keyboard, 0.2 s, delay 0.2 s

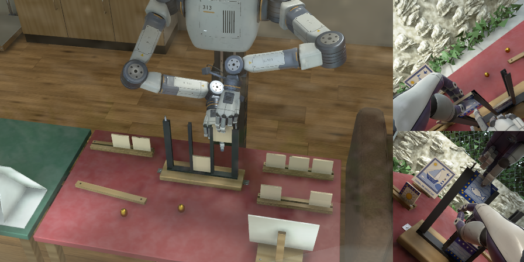R 38 1290 1456, -2 87 -50, -3 -50 -87, 0, tips 33 78 95, 29 110 121, 5 41 64, -10 37 59, -22 37 54. L 51 1157 1403, -6 100 -2, 25 3 97, 3, tips 15 -38 125, 23 -56 125, 6 -55 125, -10 -43 56, -22 -41 51. Base. Camera 1419, -2 64 77, 100 4 0

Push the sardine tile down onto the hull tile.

L> d1 f2 x3 thumb 1 7 3 index 1 -3 2 middle 0 -3 2
